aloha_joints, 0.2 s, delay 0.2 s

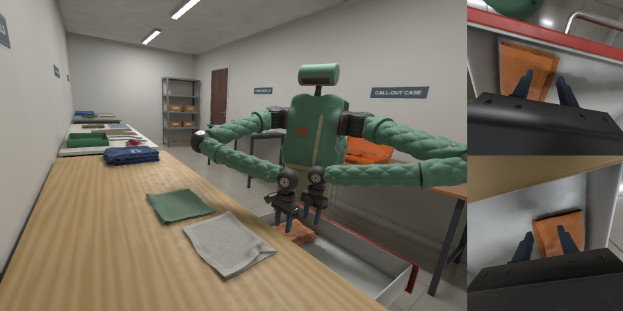R joints 75 29 -96 112 73 -83 -67, 636 20 770, 0 0 -100, -47 -88 0, 48. L joints 81 44 -109 133 67 -76 65, 495 112 767, 0 0 -100, 47 88 0, 48. Torso joints 635. Base. Camera 1466 208 1264, -86 -45 -24, -48 88 6
[1.417, 0.773, -1.903, 2.326, 1.170, -1.334, 1.135, 0.43, 1.317, 0.500, -1.677, 1.946, 1.270, -1.441, -1.176, 0.44, 0.635, 0.000, 0.000, 0.000]

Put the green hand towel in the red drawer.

[1.495, 0.760, -1.823, 2.336, 1.310, -1.393, 1.120, 0.64, 1.384, 0.526, -1.617, 1.972, 1.360, -1.503, -1.197, 0.64, 0.635, 0.000, 0.000, 0.000]
